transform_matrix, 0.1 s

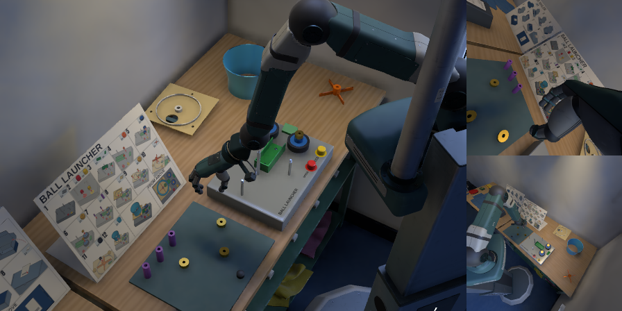R 286 482 1011, 5 -3 -100, 38 93 0, 41, tips 15 19 124, 24 75 125, 6 75 125. Base. Camera -683 785 2249, 63 -24 -74, -35 -94 0
matrix: -0.925 0.376 0.051 0.286 0.375 0.927 -0.025 0.482 -0.057 -0.004 -0.998 1.011; gripper: 0.041; thumb: 0.015 0.019 0.124; index: 0.024 0.075 0.125; middle: 0.006 0.075 0.125
base: 0.000 0.000 0.000

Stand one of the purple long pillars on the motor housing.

matrix: -0.942 0.334 0.030 0.261 0.334 0.942 -0.010 0.534 -0.032 0.001 -1.000 1.001; thumb: 0.015 0.020 0.124; index: 0.024 0.074 0.125; middle: 0.006 0.074 0.125
